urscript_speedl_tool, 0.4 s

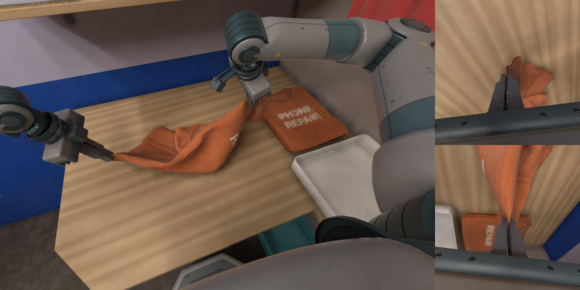R 111 393 477, 23 89 38, -43 -26 86, 4. L -337 488 333, 22 94 24, -16 -21 96, 4. Base. Head -20 52. Camera 1405, 0 79 61, 100 0 0

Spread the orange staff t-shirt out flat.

speedl(in_tool([-0.016, -0.013, 0.003, 0.00, 0.00, 0.02]), a=5) # right
rq_move(253) # right
speedl(in_tool([-0.014, 0.008, 0.006, 0.01, 0.00, 0.02]), a=5) # left
rq_move(252) # left
set_base([0.001, -0.005, 0.046])
set_head([0.00, 0.00])
